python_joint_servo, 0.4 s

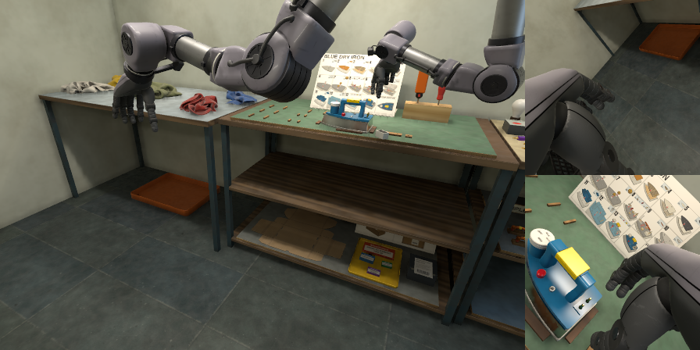R joints -13 7 123 -23 -86 52, 365 -376 950, 2 0 -100, 61 -79 1, 54, tips 15 12 124, 24 81 126, 5 81 125, -11 40 66, -27 38 60. L joints 21 21 80 23 -65 -4, 593 425 931, 0 0 -100, -100 0 0, 96, tips 15 12 123, 26 -105 124, 5 -106 125, -16 -106 122, -40 -102 103. Torso joints 556. Base. Camera -173 708 1141, 66 -61 -43, -68 -74 1
right.servo_j([-0.234, 0.123, 2.148, -0.400, -1.502, 0.914])
right.gripper.move(0.054)
right.move_thumb(0.015, 0.012, 0.124)
right.move_index(0.024, 0.081, 0.126)
right.move_middle(0.005, 0.081, 0.125)
right.move_ring(-0.011, 0.040, 0.066)
right.move_little(-0.027, 0.038, 0.060)
left.servo_j([0.373, 0.371, 1.400, 0.396, -1.140, -0.067])
left.gripper.move(0.096)
left.move_thumb(0.015, 0.012, 0.123)
left.move_index(0.026, -0.105, 0.124)
left.move_middle(0.005, -0.106, 0.125)
left.move_ring(-0.016, -0.106, 0.122)
left.move_little(-0.040, -0.102, 0.103)
torso.move(0.556)
base.move(0.000, 0.000, 0.000)

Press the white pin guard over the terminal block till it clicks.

right.servo_j([-0.559, 0.273, 2.180, -0.203, -1.111, 0.783])
right.move_thumb(0.015, 0.013, 0.124)
left.servo_j([0.373, 0.370, 1.400, 0.393, -1.139, -0.067])
